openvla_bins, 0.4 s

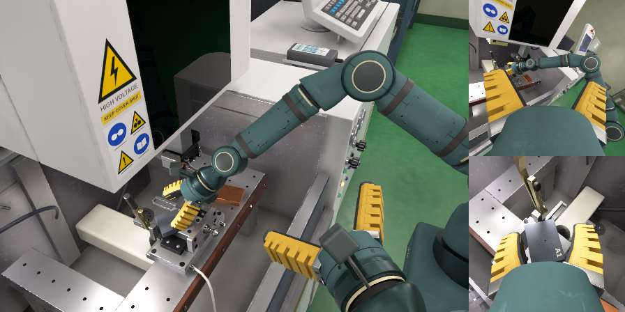R -151 133 896, -72 62 30, -32 -68 66, 69. L 100 69 440, -28 -55 79, 89 -45 0, 87. Camera 1012, -1 -78 -63

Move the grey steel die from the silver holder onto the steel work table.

126 129 130 111 125 115 198 128 128 128 128 128 128 254
